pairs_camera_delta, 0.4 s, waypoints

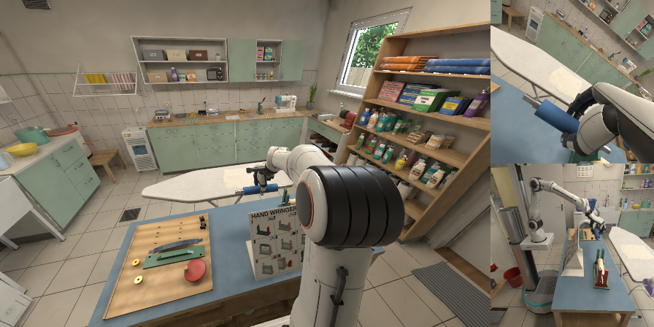R 82 131 867, -1 85 52, -17 -52 84, 38, tips 22 38 177, 34 96 178, 9 97 178, -14 61 79, -31 60 72. Base. Camera 816, 0 -85 -53

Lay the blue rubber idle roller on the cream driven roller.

position x=+140 y=-21 z=+29 rotation rx=+0.1 ry=+1.3 rz=+0.2 grip=-15 thumb thumb_x=+3 thumb_y=+34 thumb_z=-11 index index_x=-2 index_y=-17 index_z=-5 middle middle_x=-2 middle_y=-17 middle_z=-6 ring ring_x=+0 ring_y=+0 ring_z=+0 little little_x=+1 little_y=+0 little_z=+0 | base forward=+0 left=+0 turn_left=+0.0
